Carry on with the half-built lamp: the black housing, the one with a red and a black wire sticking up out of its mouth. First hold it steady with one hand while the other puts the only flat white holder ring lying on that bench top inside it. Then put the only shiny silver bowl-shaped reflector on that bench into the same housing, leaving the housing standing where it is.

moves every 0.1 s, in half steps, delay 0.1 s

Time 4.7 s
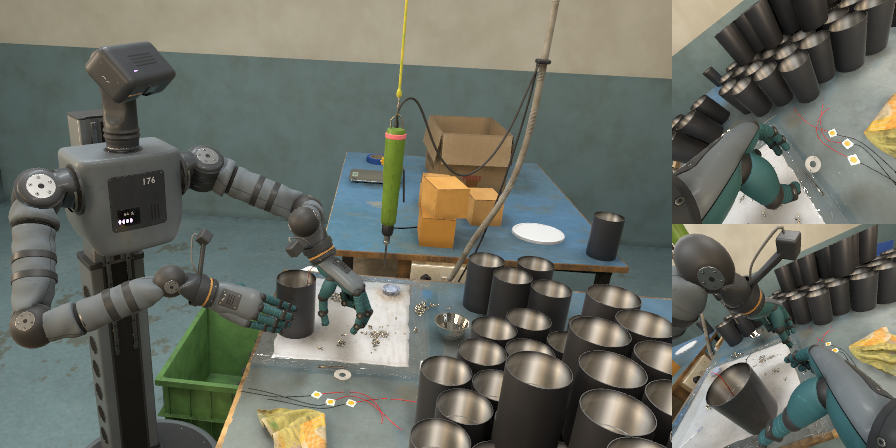C522 R476659527544554572585500448096t515488623i521606624m504606625r487607622l472604602e371652487 L514662512494599491405497530048t515485624i524422625m506422625r490460566l479461560e491629590

R502534522501502498500 L505546472510506491500
R500520515 L502528485506504492500
R500506506 L499510496
hold
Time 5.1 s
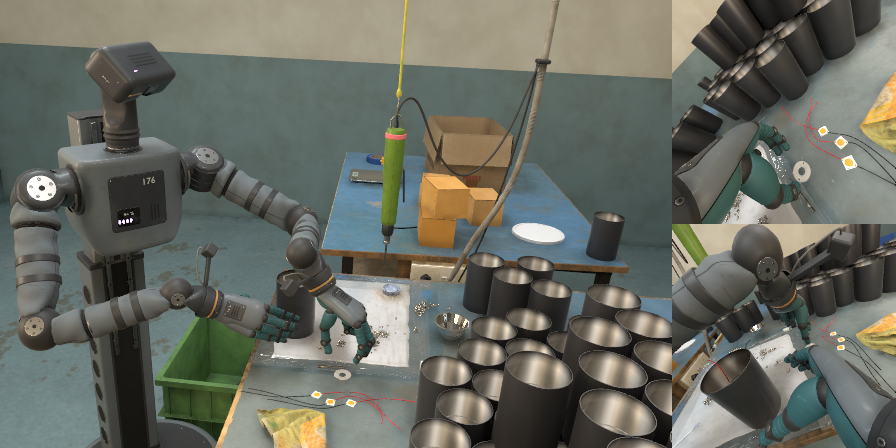C522 R478666531546552572585500447096t515488623i521606624m504606625r487607622l472604602e371657493 L516673506500600500406500534048t515485624i524422625m506422625r490460566l479461560e489633582

hold
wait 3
R494498500 L496496501
hold
hold
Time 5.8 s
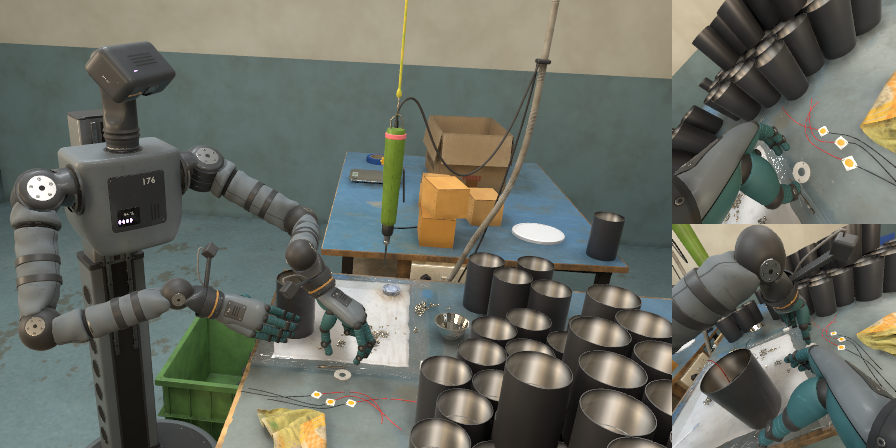C522 R477666531546553572585500447096t515488623i521606624m504606625r487607622l472604602e371657493 L516673506500600500406500534048t515485624i524422625m506422625r490460566l479461560e489633582

R498498501
hold
R501500504 L498502501
R509506518 L498514499
R519512534 L498526499
